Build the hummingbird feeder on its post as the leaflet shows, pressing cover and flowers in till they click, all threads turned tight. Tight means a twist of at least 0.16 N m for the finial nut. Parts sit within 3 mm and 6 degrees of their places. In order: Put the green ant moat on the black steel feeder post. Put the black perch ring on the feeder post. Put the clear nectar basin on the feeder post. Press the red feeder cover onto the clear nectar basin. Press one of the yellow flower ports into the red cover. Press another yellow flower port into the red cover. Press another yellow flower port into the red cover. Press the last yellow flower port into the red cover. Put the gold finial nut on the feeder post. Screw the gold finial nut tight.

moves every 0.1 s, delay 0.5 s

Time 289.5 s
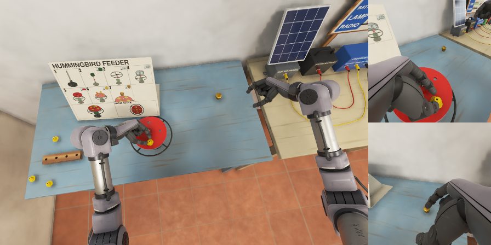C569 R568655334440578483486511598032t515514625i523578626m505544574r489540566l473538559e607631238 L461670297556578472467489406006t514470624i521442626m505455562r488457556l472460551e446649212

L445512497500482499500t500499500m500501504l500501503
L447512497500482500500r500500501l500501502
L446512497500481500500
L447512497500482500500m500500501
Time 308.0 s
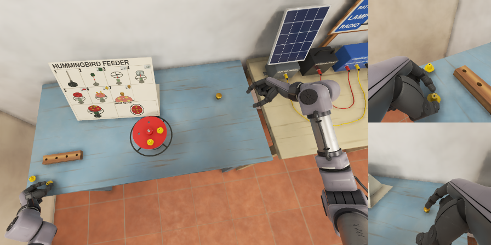C569 R568655334440578483486511598032t515514625i523578626m505544574r489540566l473538559e607631238 L350705254514580558599488493006t515468624i522437625m505456574r489460566l473463560e398625160

Lt501488496i499511496m500500497r500500497l500500497
Lt502487495i499514495
L500499500t502487496i499515495m500500497r500500497
L501492500m500500497r500500497l500500498
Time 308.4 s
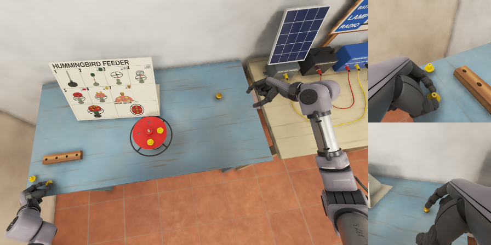C569 R568655334440578483486511598032t515514625i523578626m505544574r489540566l473538559e607631238 L350705254514580558599488493002t515465625i522439626m505456574r489460566l473463560e398625160

L500485501m500500497l500500498
L493482506i499515494m500500497r500500497l500500498
L487484513m500500497r500500497l500500498
L479489522
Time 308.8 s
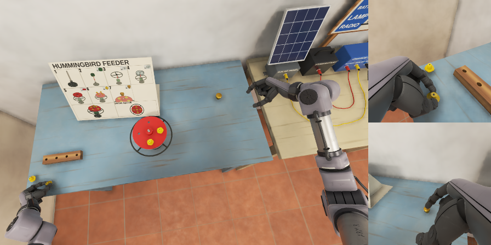C569 R568655334440578483486511598032t515514625i523578626m505544574r489540566l473538559e607631238 L350705254514580558599488493001t515463624i522439626m505456572r489460564l473463557e398625160

L473495528t503488496m500500497r500499497l500499498
L472495530
L476491528500500500500
L492482522500503500500m500499498r500499499l500499499
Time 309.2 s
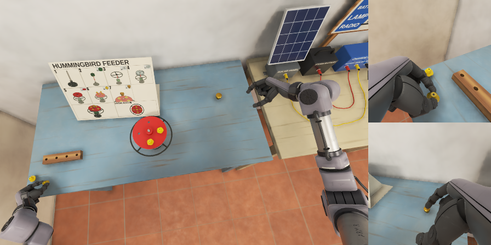C569 R568655334440578483486511598032t515514625i523578626m505544574r489540566l473538559e607631238 L348699256514580558599488493000t514463624i522439626m505456568r489460560l473463555e392620160

L513476516499507500500
L532480514499511501500
L543487514500513500500r500499499l500499499
L550489515500515500500
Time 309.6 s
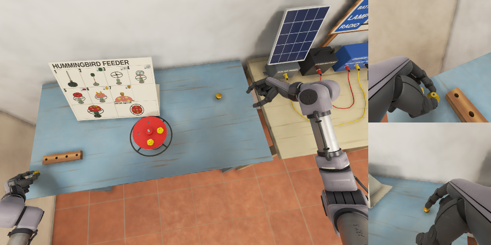C569 R570656335440578483486511598032t515514625i523578626m505544574r489540566l473538559e610631239 L339696268515580558599487493000t515463624i522439626m505456565r488459557l473462553e393625173

L549489514500515500500
L549489514500515499500
L549489515500516499500
L548489515500515500500
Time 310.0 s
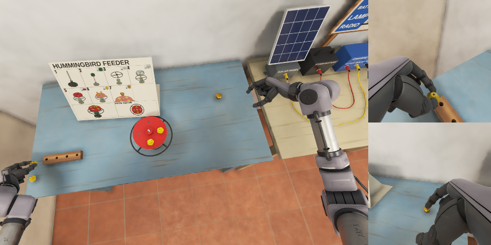C569 R568655334440578483486511598032t515514625i523578626m505544574r489540566l473538559e608631238 L342688274520580556598488483001t515463624i522439626m505455563r488458556l472461552e388621171

L549489515500515500500
L548490514500515499500
L549489515500516499500
L549488515500516499500
